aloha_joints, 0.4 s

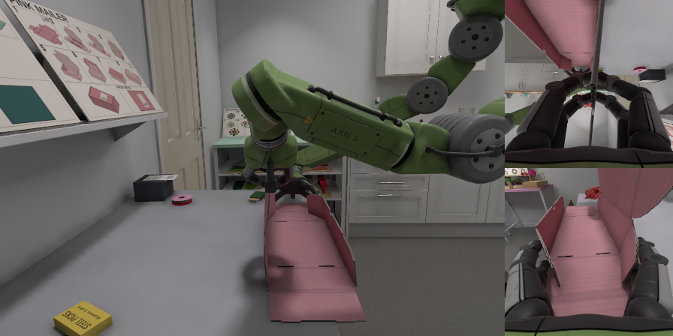R joints 26 35 18 12 115 -131 17, 555 -176 907, 5 97 -24, 100 -5 0, 126, tips 18 -76 145, 18 74 147, -18 75 147, -18 -75 146. L joints 9 27 32 54 113 -146 -110, 604 90 1056, -1 -77 -64, 100 -2 1, 0, tips 18 17 143, 18 4 142, -18 3 141, -18 16 144. Torso joints 755. Base. Camera 587 725 1215, 9 -97 -22, -100 -8 -4
[0.162, 0.466, 0.552, 0.948, 1.969, -2.544, -1.926, 0.00, 0.018, 0.017, 0.143, 0.018, 0.004, 0.142, -0.018, 0.003, 0.141, -0.018, 0.016, 0.144, 0.446, 0.605, 0.317, 0.216, 2.000, -2.278, 0.293, 1.00, 0.018, -0.076, 0.145, 0.018, 0.074, 0.147, -0.018, 0.075, 0.147, -0.018, -0.075, 0.146, 0.755, 0.000, 0.000, 0.000]

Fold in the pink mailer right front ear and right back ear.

[0.160, 0.469, 0.542, 0.939, 1.961, -2.545, -1.931, 0.00, 0.018, 0.004, 0.137, 0.018, 0.025, 0.127, -0.018, 0.023, 0.127, -0.018, -0.011, 0.131, 0.412, 0.401, 0.626, 0.290, 1.869, -2.324, 0.421, 0.94, 0.018, -0.073, 0.147, 0.018, 0.074, 0.148, -0.018, 0.062, 0.147, -0.018, -0.073, 0.147, 0.754, 0.000, 0.000, 0.000]
